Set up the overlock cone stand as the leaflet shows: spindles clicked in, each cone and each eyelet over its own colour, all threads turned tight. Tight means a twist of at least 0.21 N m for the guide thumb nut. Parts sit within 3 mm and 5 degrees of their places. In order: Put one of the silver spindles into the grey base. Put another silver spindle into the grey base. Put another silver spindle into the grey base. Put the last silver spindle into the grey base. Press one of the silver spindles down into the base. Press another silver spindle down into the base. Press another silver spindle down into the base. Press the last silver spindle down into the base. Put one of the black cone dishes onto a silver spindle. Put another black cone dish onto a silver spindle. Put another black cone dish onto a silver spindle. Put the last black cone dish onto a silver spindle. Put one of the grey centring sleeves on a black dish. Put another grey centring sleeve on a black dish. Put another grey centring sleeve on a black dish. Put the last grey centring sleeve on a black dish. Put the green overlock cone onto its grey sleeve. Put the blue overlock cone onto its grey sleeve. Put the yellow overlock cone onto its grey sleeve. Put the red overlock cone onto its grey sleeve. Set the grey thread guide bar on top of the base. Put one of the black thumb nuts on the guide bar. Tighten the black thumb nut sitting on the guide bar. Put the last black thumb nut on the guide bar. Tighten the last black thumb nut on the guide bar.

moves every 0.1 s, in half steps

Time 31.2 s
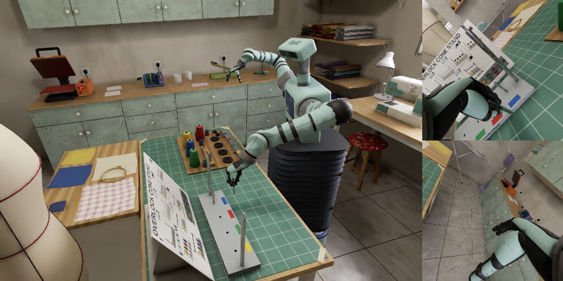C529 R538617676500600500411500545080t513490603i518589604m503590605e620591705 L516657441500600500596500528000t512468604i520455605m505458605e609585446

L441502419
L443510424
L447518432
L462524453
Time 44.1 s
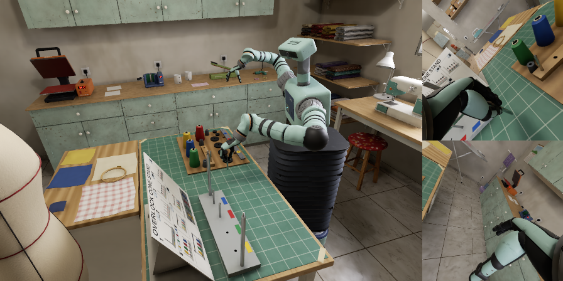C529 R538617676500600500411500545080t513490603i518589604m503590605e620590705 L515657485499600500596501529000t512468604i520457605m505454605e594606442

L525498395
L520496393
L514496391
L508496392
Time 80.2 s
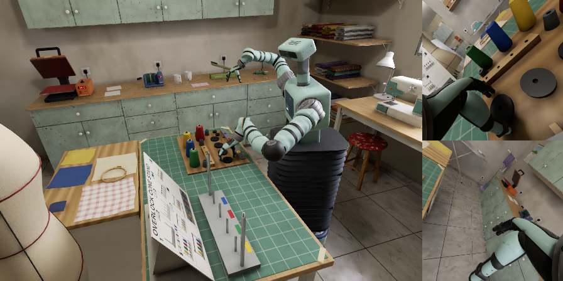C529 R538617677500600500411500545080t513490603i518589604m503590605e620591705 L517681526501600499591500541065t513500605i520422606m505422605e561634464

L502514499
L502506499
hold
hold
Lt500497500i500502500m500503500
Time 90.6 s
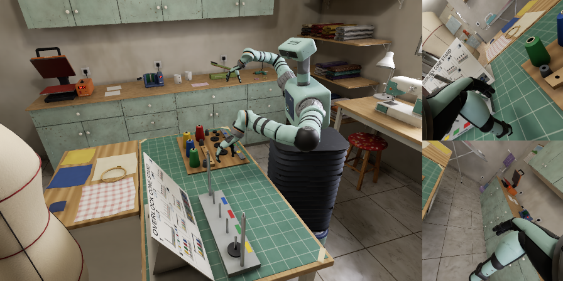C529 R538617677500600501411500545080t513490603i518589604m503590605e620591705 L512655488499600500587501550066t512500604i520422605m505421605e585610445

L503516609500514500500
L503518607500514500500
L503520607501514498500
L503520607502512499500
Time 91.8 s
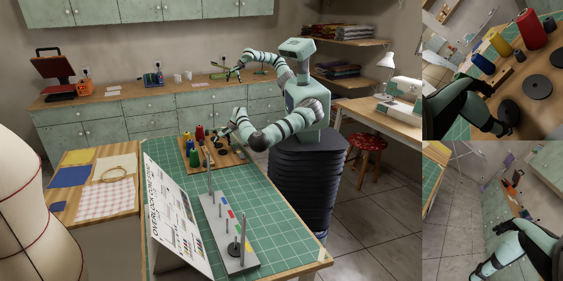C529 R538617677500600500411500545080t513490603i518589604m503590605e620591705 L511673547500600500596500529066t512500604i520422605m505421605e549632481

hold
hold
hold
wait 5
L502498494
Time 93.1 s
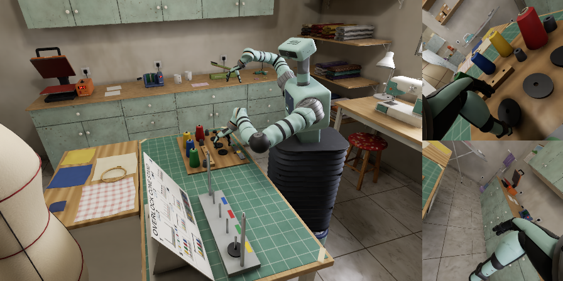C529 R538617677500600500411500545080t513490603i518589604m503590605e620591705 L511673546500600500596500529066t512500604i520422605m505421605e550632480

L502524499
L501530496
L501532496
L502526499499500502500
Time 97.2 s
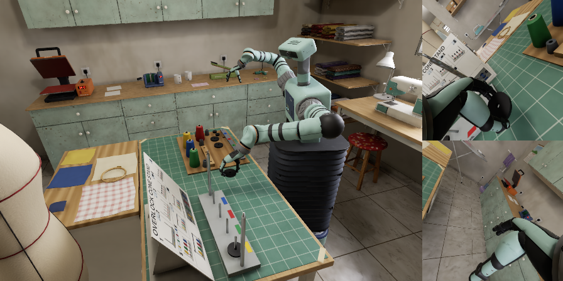C529 R538617677500600500411500545080t513490603i518589604m503590605e620591705 L516662466500600500596500529049t513492604i520430605m505431605e604595443

L496480396
L492480395
L490482395
L487482396
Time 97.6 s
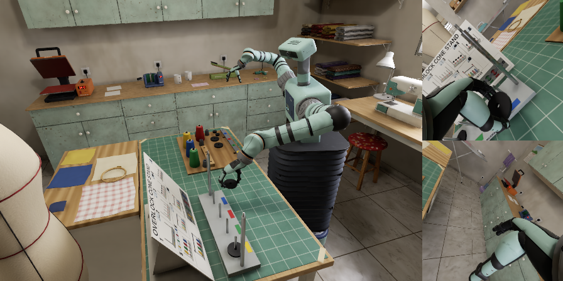C529 R538617677500600500411500545080t513490603i518589604m503590605e620591705 L515658442500600500596500529049t513492604i520430605m505431605e607590444

L485480397t499488499
L483482397
L483486397
L484494401
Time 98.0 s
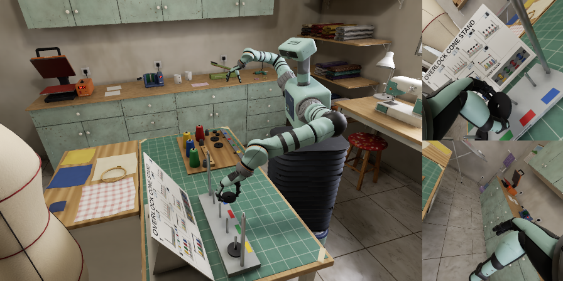C529 R538617676500600500411500545080t513490603i518589604m503590605e620591705 L512655422500600501596500529049t512492604i520430605m505430605e604596442

L485502410
L490512436
L494518465
L498512487
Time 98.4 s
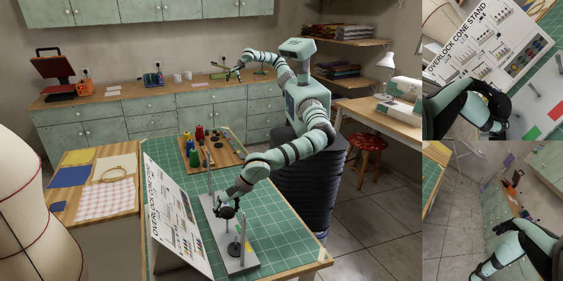C529 R538617676500600501411500545080t513490603i518589604m503590605e620591705 L509657403500600501596500529049t512492604i520430605m505430605e597606442

hold
hold
hold
hold
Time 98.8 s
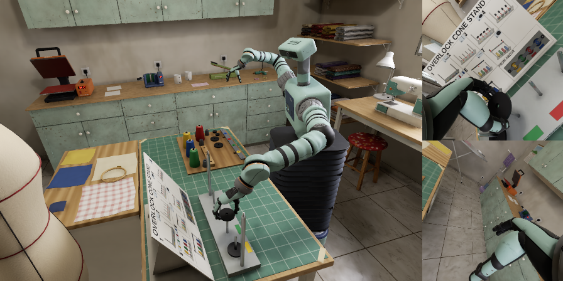C529 R538617676500600501411500545080t513490603i518589604m503590605e620591705 L509658403500600500596500529049t512492604i520430605m505430605e596606442

hold
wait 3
L503494503
L503494505
hold
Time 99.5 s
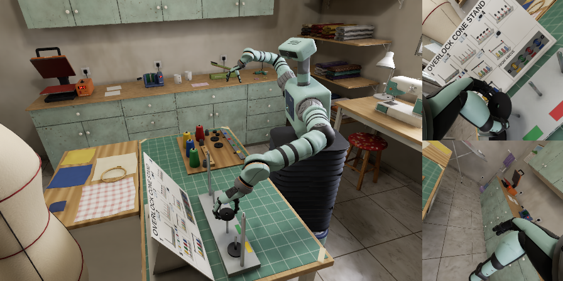C529 R538617676500600501411500545080t513490603i518589604m503590605e620591705 L509658403500600500596500529049t512492604i520430605m505430605e596606442

hold
Lt501489500m500505500
L502498501
L504506499
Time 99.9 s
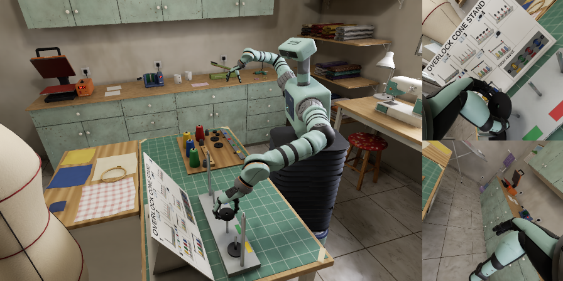C529 R538617676500600501411500545080t513490603i518589604m503590605e620591705 L509658404500600500596500529050t512492605i520430605m505430605e596606442

L505514497
L502520499
L502524501
L502538501
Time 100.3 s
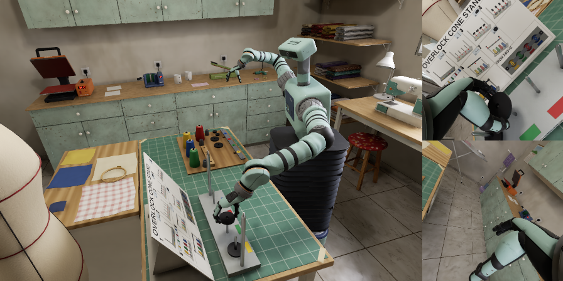C529 R538617676500600501411500545080t513490603i518589604m503590605e620591705 L509662403500600500596500529050t512492605i520430605m505430606e596608442

L502552501
L501556502
L503552503
L504536501500500500500e491518502
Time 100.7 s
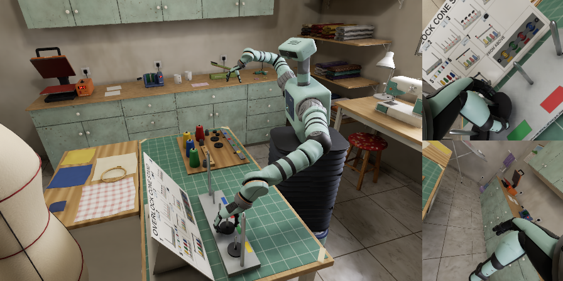C529 R538617676500600501411500545080t513490603i518589604m503590605e620591705 L509675403500600500596500529050t512492605i520430605m505430606e595615442

L502522501t501491499i499505500m500504499e491510503
L501506502t500497500i500502500m500501500
Lt500501500i500499500m500499500
Lt500501500i500499500m500499500
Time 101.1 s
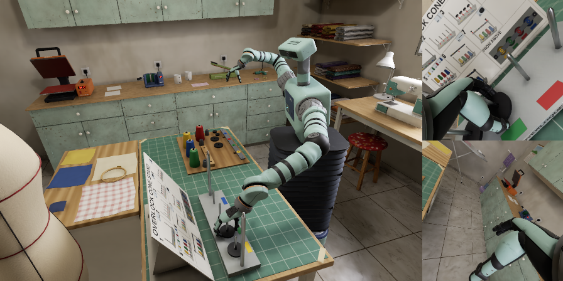C529 R538617676500600501411500545080t513490603i518589604m503590605e620591705 L509679403500600500596500529051t512493605i520429605m505430606e594616442

Lt500502500i500498500m500498500
Lt500502500i500498500m500497500
Lt500505500i500495500m500494500
Lt500503500
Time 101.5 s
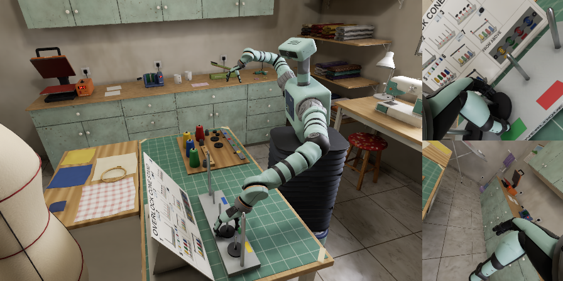C529 R538617676500600501411500545080t513490603i518589604m503590605e620591705 L509679403500600500596500529057t512496605i520426605m505426606e594616442

Lm500497500
hold
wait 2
L501478502
L503454505t501502500i500498501m500498500
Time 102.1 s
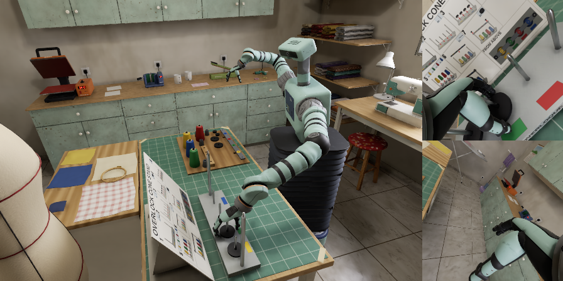C529 R538617676500600501411500545080t513490603i518589604m503590605e620591705 L509677403500600500596500529062t512498605i520423605m505423606e594615442

L506426514500502500500
L508408528500504500500i500499500
L512412550500508500500t500501500
L514428571500510500500
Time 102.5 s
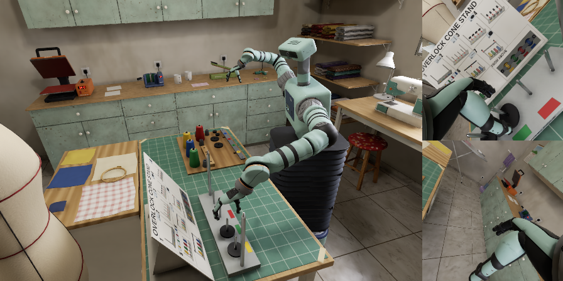C529 R538617676500600501411500545080t513490603i518589604m503590605e620591705 L510660409500600499597500526065t513499605i520422605m505422606e600603442

L518450587502510501500
L521470598502512501500
L521488604502514501500
L519500604502514501500
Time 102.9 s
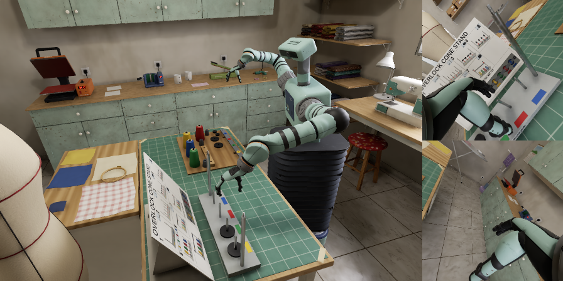C529 R538617676500600501411500545080t513490603i518589604m503590605e620591705 L513653430499600499599501517066t513500605i520421605m505421606e607590444

L516506605502514499500
L514508607502516499500
L510508605502516501500
L508508607502516501500
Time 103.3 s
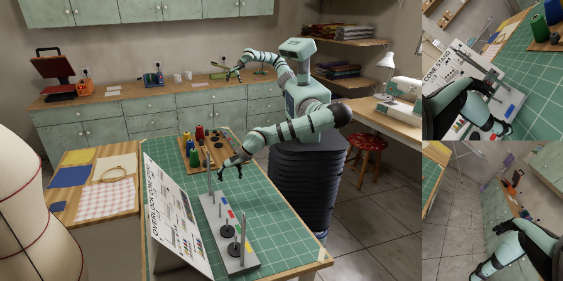C529 R538617677500600501411500545080t513490603i518589604m503590605e620591705 L515655450500600499600500508066t513500605i520421605m505421606e608588444

L506508606502516499500
L504508606501516498500
L502508605500516500500
L499508606502516501500
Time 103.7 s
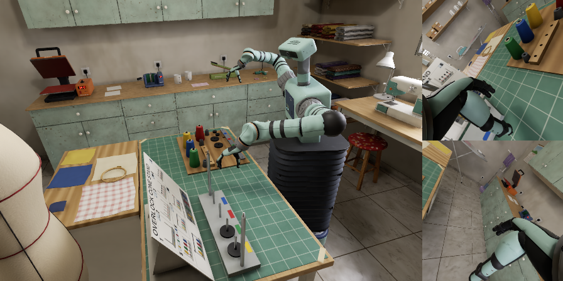C529 R538617677500600501411500545080t513490603i518589604m503590605e620591705 L515658477500600499600500494066t513500605i520421605m505421606e603596443

L498508604502516501500e448560499
L496506603502518501500
L495506605502518501500
L496508603500516500500
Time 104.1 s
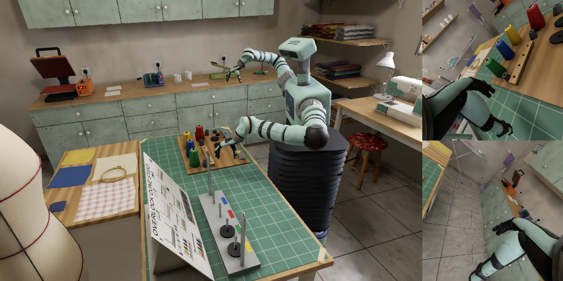C529 R538617677500600501411500545080t513490603i518589604m503590605e620591705 L514660500500600500598500481066t513500605i520421605m505421606e590610443

L494508603500516500500
L492508604502516501500
L492508604502514501500
L494508603500514500500
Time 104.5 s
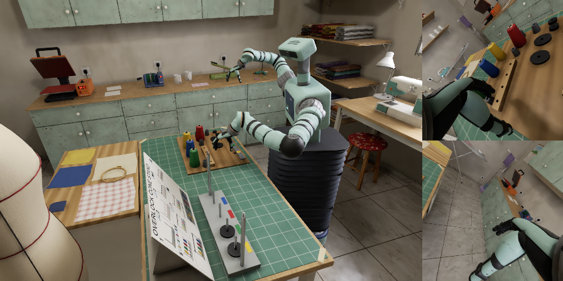C529 R538617677500600501411500545080t513490603i518589604m503590605e620591705 L511662523500600500595500470066t513500605i520421605m505421606e572622452

L494510603500514500500
L492510602502514501500
L492512602502514501500
L493514600499512502500
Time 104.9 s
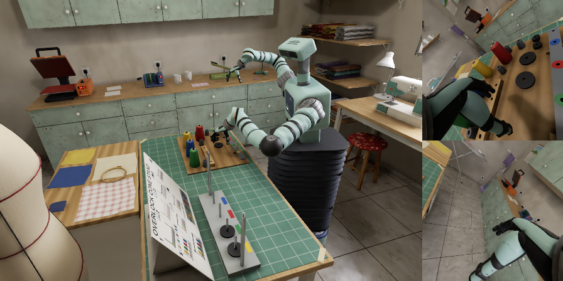C529 R538617677500600501411500545080t513490603i518589604m503590605e620591705 L509665543500600500592500461066t513500605i520421605m505421606e557629468

L493518598499510502500
L494522590502510501500
L495524565502508501500
L499524537
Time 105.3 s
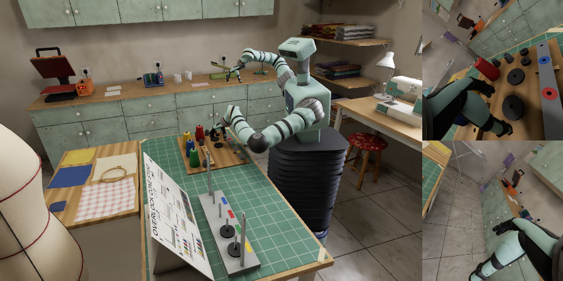C529 R538617677500600500411500545080t513490603i518589604m503590605e620591705 L506670564500600499589499454066t513500605i520421605m505421606e549635484

L500514513502502501500
L502502501
hold
hold
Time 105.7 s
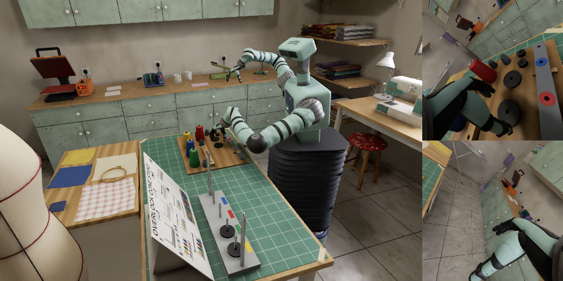C529 R538617677500600500411500545080t513490603i518589604m503590605e620591705 L506673568500600500588500453066t513500605i520421605m505421606e548636485

hold
hold
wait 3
L501498496
L502500494
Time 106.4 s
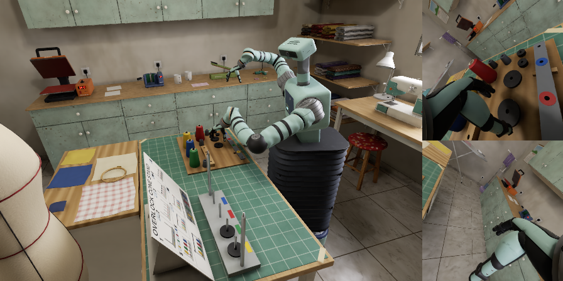C529 R538617677500600500411500545080t513490603i518589604m503590605e620591705 L506673567500600500588500453066t513500605i520421605m505421606e548636485

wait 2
L501496498
hold
L502498499
L502510499
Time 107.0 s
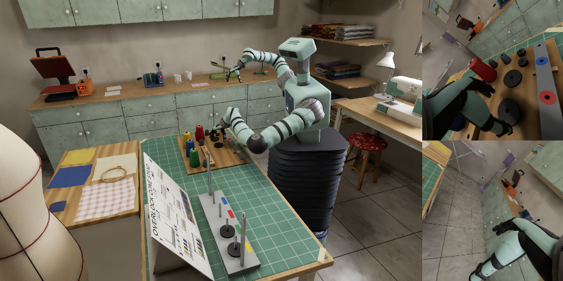C529 R538617677500600500411500545080t513490603i518589604m503590605e620591705 L506673567500600500588500453066t513500605i520421605m505421606e549637485

L502522499
L502530499
L502532499501500502500
L502524499
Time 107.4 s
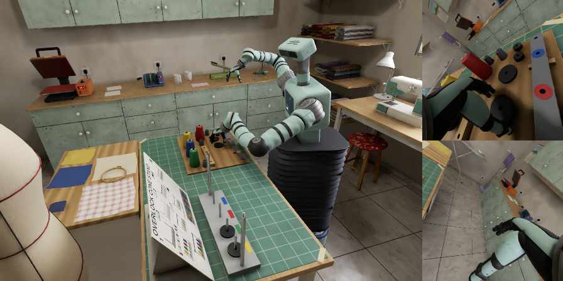C529 R538617677500600500411500545080t513490603i518589604m503590605e620591705 L506680567499600500588501453066t513500605i520421605m505421606e550641485

L502514499
L502506499
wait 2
Lt500498500i500503500m500502500
Lt500496500i500505500m500505500
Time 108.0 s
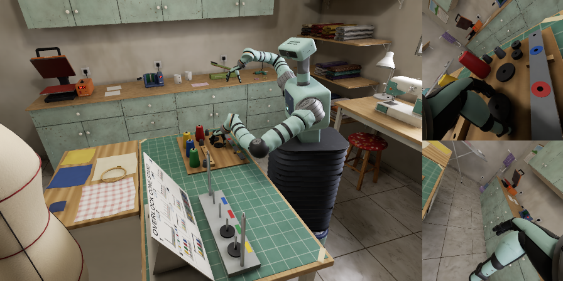C529 R538617677500600500411500545080t513490603i518589604m503590605e620591705 L506682567499600500588501453064t513499605i520423605m505422606e551642485

Lt500496500i500505500
Lt500496500i500505500m500505500
Lt500496500i500505500m500505500
Lt500496500i500505500m500505500
Lt500496500i500505500m500505500
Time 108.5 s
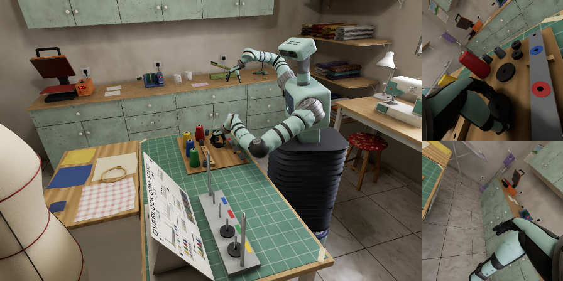C529 R538617677500600500411500545080t513490603i518589604m503590605e620591705 L506682567499600500588501453052t513494605i520430605m505430606e551642485

Lt499500500i500501500m500501500
Lt500495500i499502500m500502499
Lt500490500i499503500m500503499
Lt501488500i499505500m500505499
hold
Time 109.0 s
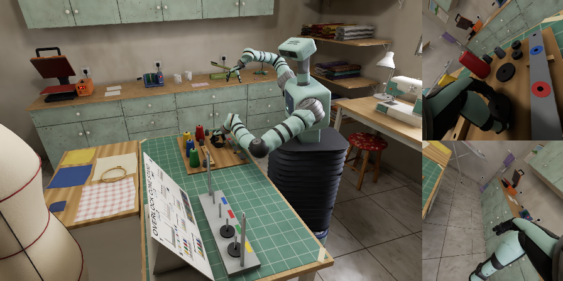C529 R538617677500600500411500545080t513490603i518589604m503590605e620591705 L506682567499600500588501453050t513493605i520430605m505430605e551642485

Lt501489499i500506499m500506499
hold
hold
L503480489
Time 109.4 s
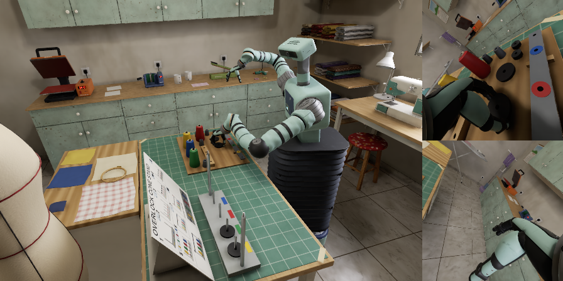C529 R538617677500600500411500545080t513490603i518589604m503590605e620591705 L506682567499600500588501453050t513493605i520431605m505431605e551642485

L504464474500498500500
L506460445501492498500
L511462416501488498500
L514466400500488500500
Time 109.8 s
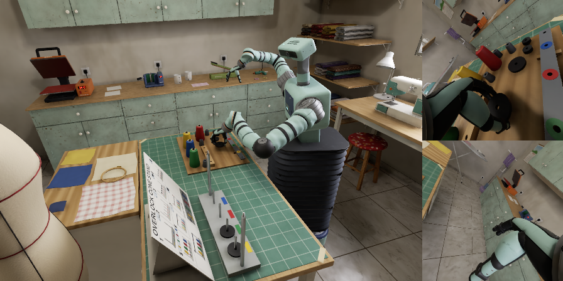C529 R538617677500600500411500545080t513490603i518589604m503590605e620591705 L507674553499600500591501459050t513493605i520431605m505431605e554637475

L511470393498486499500
L512474391498484499500
L512478391500484500500
L512478391500484500500
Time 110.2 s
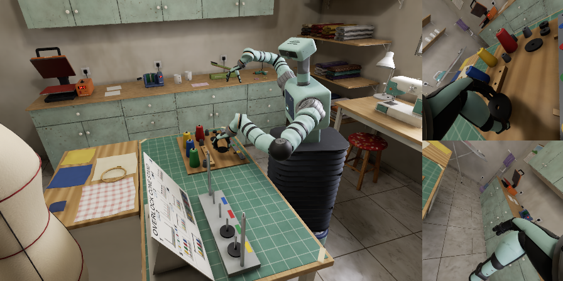C529 R538617677500600500411500545080t513490603i518589604m503590605e620591705 L510669532499600500595501468050t513493605i520431605m505431605e567629458

L512480391501482498500
L512480391499480498500
L512480391498480499500
L510482392500482500500
